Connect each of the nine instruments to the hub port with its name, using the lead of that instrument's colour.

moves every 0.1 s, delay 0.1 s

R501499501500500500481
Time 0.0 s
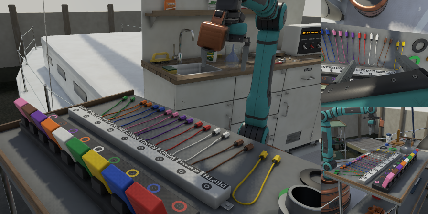C522 R549553450500600500589500455110

R498504503501501500500
R495512507502502499475
R490523512505504497500
R486532517508506495481
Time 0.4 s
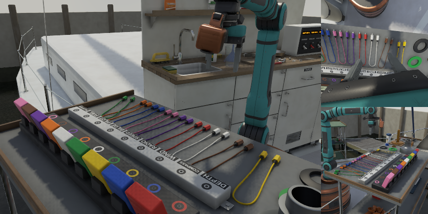C522 R548555451500600501589500454073

R483541520511509493500
R480548523514511492481
R479552525515512491500
R479553525515512490494
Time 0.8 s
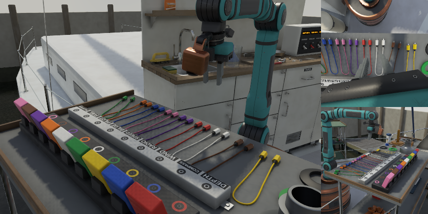C522 R543568457509599513584500446035

R480553525515513489500
R481552524514512489500
R484548522513511490500
R487543518510510491500
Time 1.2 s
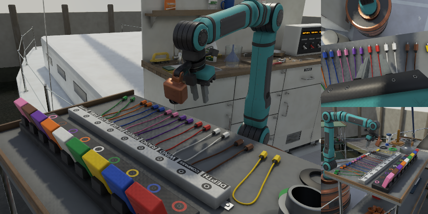C522 R536586465524593527575500434029

R491536514508508493500
R494529510505505495500
R497519507
hold
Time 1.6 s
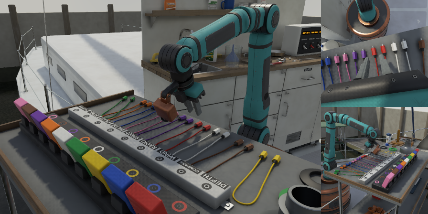C522 R532598469534588532569500428029

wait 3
R501499500
hold
R502498500
hold
R502498501
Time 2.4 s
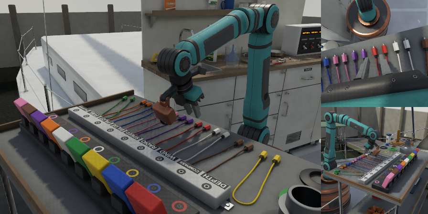C522 R532600470534588533569500428029

hold
hold
R502501501
R506512505
R510523509
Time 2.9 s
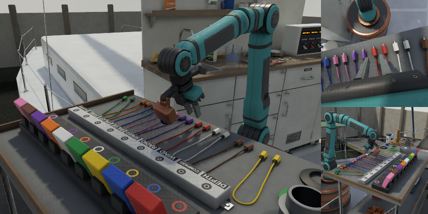C522 R533600470534588532569500428029

R512529512
R511528511
R509521509
R507514506
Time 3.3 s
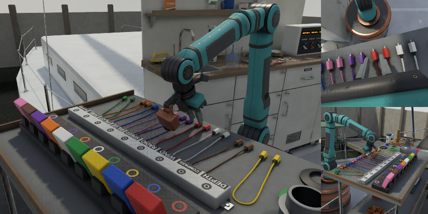C522 R536608473534588533569500428029

R504507503
R503503502
hold
hold
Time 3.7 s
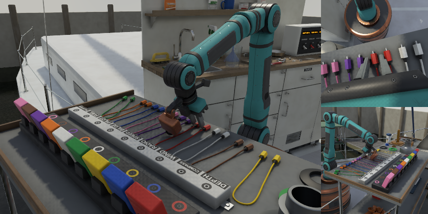C522 R537612474534588533569500428029

R501499501500500500471
hold
hold
hold
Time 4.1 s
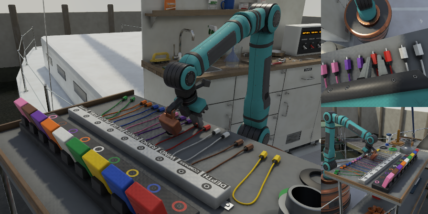C522 R537612475534588533569500428017

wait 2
R500488498500500501500
R499478495499500502500
R496469489495501506500
R494467483491502510500
R491468477487503514500
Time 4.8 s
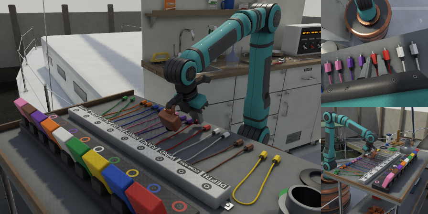C522 R537607473532589531569500428017

R490471472485504517500
R488475468483505518500
R487478466483505519500
R486481465483504519500
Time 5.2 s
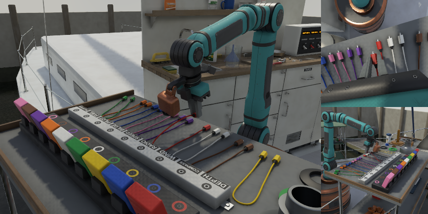C522 R533598465517597516566501425017

R485483464484504520500
R485485463484504520500
R485486462484504520500
R484488462484504520500
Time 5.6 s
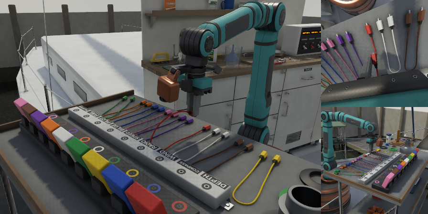C522 R528592453497600498562501422017

R484490462484504520500
R484491462485504521500
R483492462485504521500
R483492461485504521500
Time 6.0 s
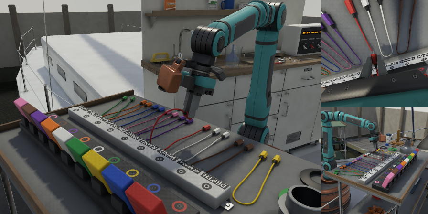C522 R523589441474595482558500419017

R482493462485505521500
R482494462486504521500
R481495463486504522500
R480496463487504522500
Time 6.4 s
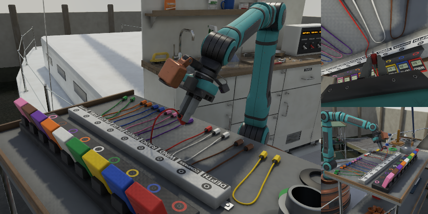C522 R517586428452583470554500416017

R479498463487504522500
R478502463487504522500
R478505465488504521500
R478513468490503517500
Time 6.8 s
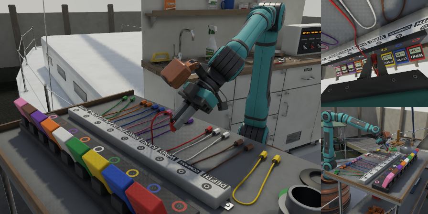C522 R510586416433564462549501413017

R479521473492501513500
R483526482
R488524490
R494516496
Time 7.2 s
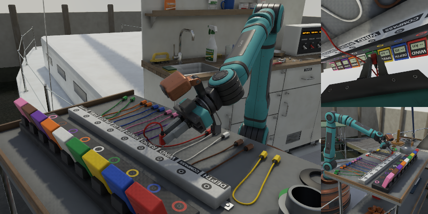C522 R503592406423548459547500412017

hold
hold
hold
hold
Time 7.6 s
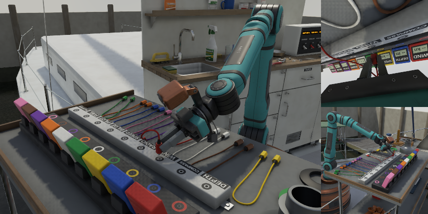C522 R501596405422547458548500412017

hold
hold
R500499502
hold
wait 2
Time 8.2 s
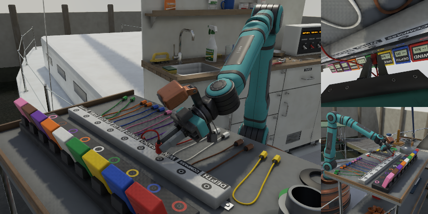C522 R501596405422547458548500412017

hold
R502502500499501501500
R503506500
R503509500
R501510501
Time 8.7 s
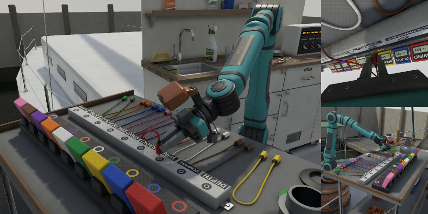C522 R501597405422547458547500412017

R500511501
R499512501
R499513500
R498514499
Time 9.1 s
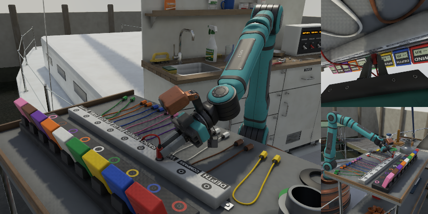C522 R502600405421546458547500412017

R498514499
hold
R500504500
R500498500
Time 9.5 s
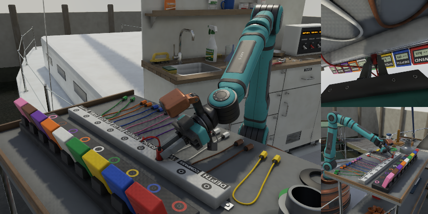C522 R502602405421544458547500412017

R501497501
hold
hold
R501497501
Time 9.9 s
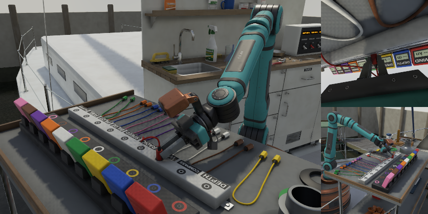C522 R502602405422546459547500412017

hold
hold
R501497501500500500512
hold
hold
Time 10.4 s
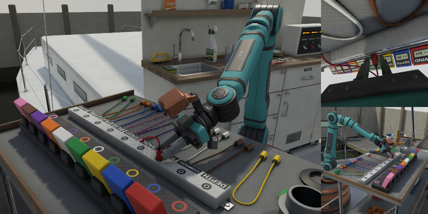C522 R502601405422546459547500412029

hold
R504496502
R512489506
R521481513
R530474520
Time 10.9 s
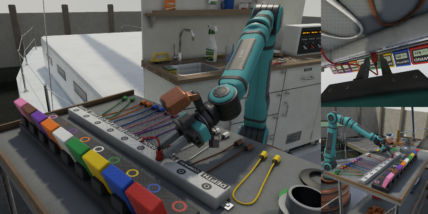C522 R503600406422547459547500412029

R532475525502499497500
R528482526505497491500
R521491526508495484500
R516496524510494480500
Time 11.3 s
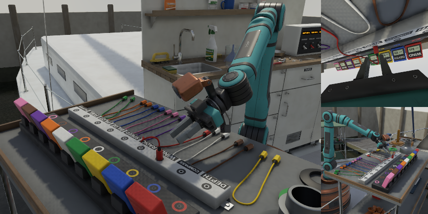C522 R513593414425551459548500412029

R515498522511493479500
R515498521512493479500
R515499521512493479500
R514499520512493479500
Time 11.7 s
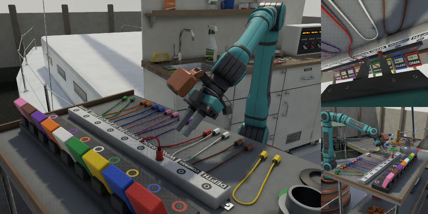C522 R517593421441572462554500416029

R514499521512493479500
R514499521512493479500
R514500521512494479500
R514500521512494479500
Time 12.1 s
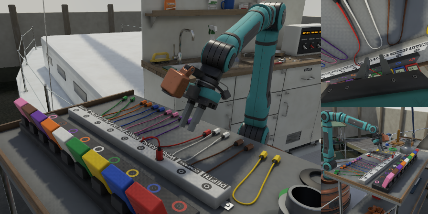C522 R521593428463588469560497420029

R513500521513494480500
R513500522513494480500
R513500522513494480500
R513501522514494480500
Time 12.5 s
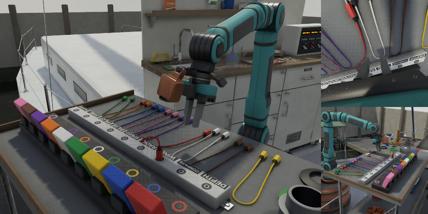C522 R525593435485597481564495423029

R513501522514494480500
R513502522514495480500
R513502522514495480500
R513503522515495480500
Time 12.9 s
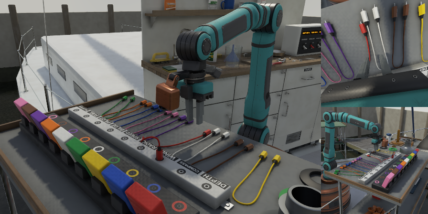C522 R530594441508600495568491427029

R512503522515495481500
R512504522515495481500
R511504520514496483500
R510505518513496485500
